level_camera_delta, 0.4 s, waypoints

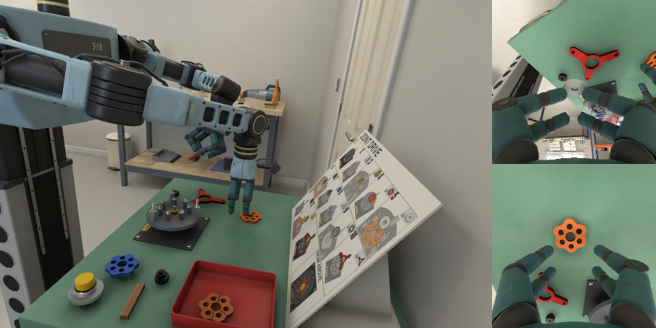R 17 358 674, -1 100 0, -13 0 -99, 56, tips 19 -36 131, 19 36 131, -19 36 131, -19 -36 131. L -113 284 804, -28 88 -38, 80 0 -59, 17, tips 19 17 109, 19 -16 109, -19 -13 107, -19 13 108. Base. Camera 403, 3 34 94, 100 -9 0

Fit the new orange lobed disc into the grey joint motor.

R501532503500494499500t500500500i500500500m500500500r500500500 L500500499500500500485t500497498i500503498m500500500r500500500 B500500500
